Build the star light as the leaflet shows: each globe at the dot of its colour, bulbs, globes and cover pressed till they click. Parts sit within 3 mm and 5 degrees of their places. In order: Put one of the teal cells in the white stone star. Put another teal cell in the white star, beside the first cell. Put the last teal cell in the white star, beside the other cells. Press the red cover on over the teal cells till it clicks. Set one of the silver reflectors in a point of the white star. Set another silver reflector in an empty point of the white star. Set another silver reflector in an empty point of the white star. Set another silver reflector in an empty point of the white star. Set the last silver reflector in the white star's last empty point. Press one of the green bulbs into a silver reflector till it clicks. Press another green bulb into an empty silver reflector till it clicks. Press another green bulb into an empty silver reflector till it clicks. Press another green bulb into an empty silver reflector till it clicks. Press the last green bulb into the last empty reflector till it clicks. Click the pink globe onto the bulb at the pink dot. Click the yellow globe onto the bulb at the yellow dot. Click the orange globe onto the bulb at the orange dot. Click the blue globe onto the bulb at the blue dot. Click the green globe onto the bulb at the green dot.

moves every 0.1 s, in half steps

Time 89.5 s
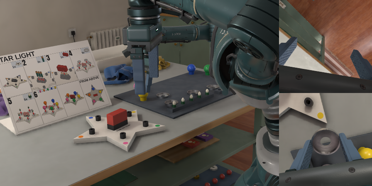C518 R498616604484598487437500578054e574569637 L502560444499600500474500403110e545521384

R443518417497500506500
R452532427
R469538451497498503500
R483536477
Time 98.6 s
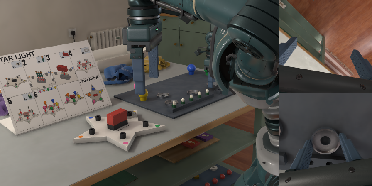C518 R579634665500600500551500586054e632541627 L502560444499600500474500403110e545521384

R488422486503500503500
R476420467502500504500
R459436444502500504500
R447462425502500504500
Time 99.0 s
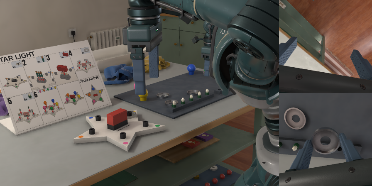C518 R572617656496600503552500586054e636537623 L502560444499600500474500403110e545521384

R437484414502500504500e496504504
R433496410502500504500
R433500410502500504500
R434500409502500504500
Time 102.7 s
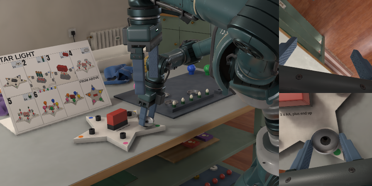C518 R500630560479597513552500586054e547584619 L502560444499600500474500403110e545521384

R494500503
R496500504
R496502502495500493500
R497504503494500486500
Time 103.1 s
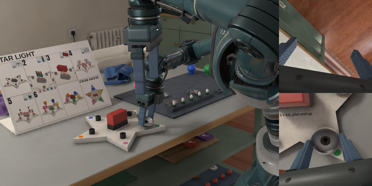C518 R500631560483598510551500586054e547584619 L502560444499600500474500403110e545521384

R499504501489500482500
R500506500489500482500
R500508500489502482500
R501508499491502483500
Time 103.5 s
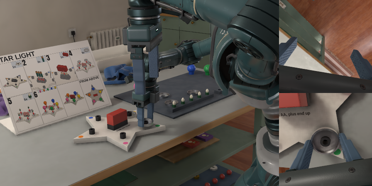C518 R500632560496600503552500585054e547584619 L502560444499600500474500403110e545521384

R501508499494500489500
R500510500497500494500
R499510501
R500508500499500499500
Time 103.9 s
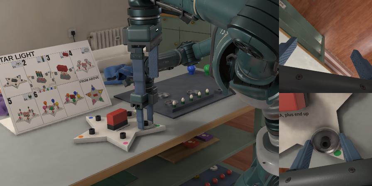C518 R500634560500600500552500585054e547585618 L502560444499600500474500403110e545521384

R500504500
hold
hold
R500502500500500500516
hold
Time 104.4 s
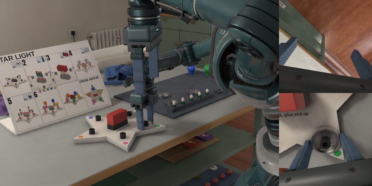C518 R500634560500600500552500585061e547586618 L502560444499600500474500403110e545521384

hold
hold
R500488500
R501466501
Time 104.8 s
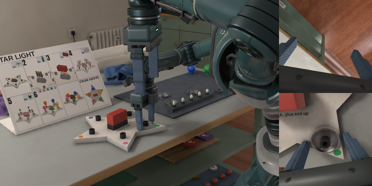C518 R500633560500600500552500585070e547585618 L502560444499600500474500403110e545521384

R505442510
R514426523
R528430547
R543450571
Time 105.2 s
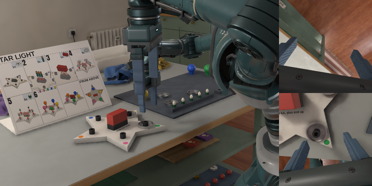C518 R504619567500600500552500585070e549579623 L502560444499600501474500403110e545521384

R554474589
R557492595
R559500596
R559500596
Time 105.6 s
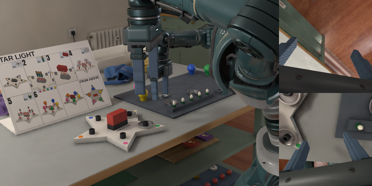C518 R517617588500600500552500585070e570573635 L502560444500600501474500403110e545521384

R559500596
R559500596
R559500596
R557500598
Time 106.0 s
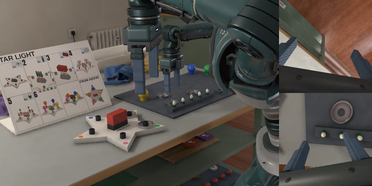C518 R528616605500600499552500585070e595562639 L502560444499600501474500403110e545521384

R557500598
R559502596
R559502596
R559500596e567454477
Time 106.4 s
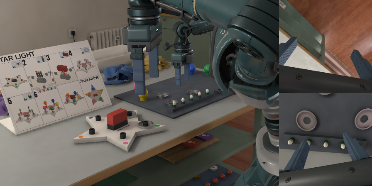C518 R540617626500600499552500585070e613550636 L502560444499600501474500403110e545521384

R557502595e555466477
R554506592e546472479
R546512577e533480484
R534518555
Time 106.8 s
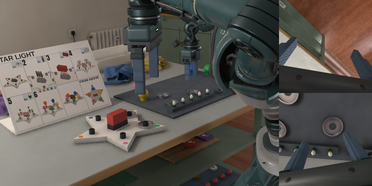C518 R553618646500600499552501585070e623544632 L502560444499600500474500403110e545521384

R519520533
R508516515
R502510504
hold
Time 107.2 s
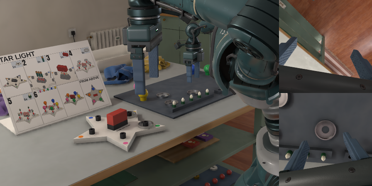C518 R554621649500600499552500585070e623543632 L502560444499600500474500403110e545521384

hold
hold
R501516499
R501536499
R500552500
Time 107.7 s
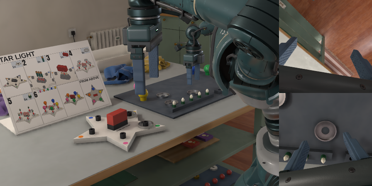C518 R555625649500600500552500585070e622544632 L502560444499600500474500403110e545521384

R500556500501500501500
R500550500
R500540500
R500524500
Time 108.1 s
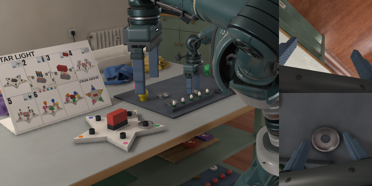C518 R554635649500600500552500585070e619546634 L502560444499600500474500403110e545521384

R501512499
R500504500
hold
hold
R500500500
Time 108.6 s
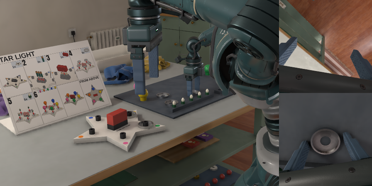C518 R554637649500600500552500585070e619546634 L502560444499600500474500403110e545521384

R500500500500500500460
R500500500500500500460
R500500500500500500460
R500500500500500500460
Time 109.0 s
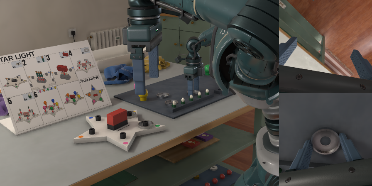C518 R554637649500600500552500585054e619546634 L502560444499600500474500403110e545521384

R500500500500500500490
R500500500500500500490
R500496500500500500490
R500478500
R499454499501500501500
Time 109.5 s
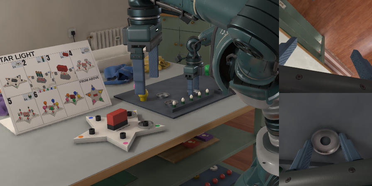C518 R554635649500600500552500585054e619546634 L502560444499600500474500403110e545521384

R490430493502500504500
R479416487502500504500
R456424468502500504500
R434446451502500504500
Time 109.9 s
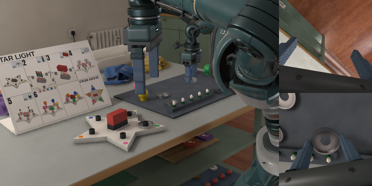C518 R550620646497600502552500585054e622543632 L502560444499600500474500403110e545521384

R416474441504500504500
R410492435503500506500
R407500433503500506500
R407500433503500506500
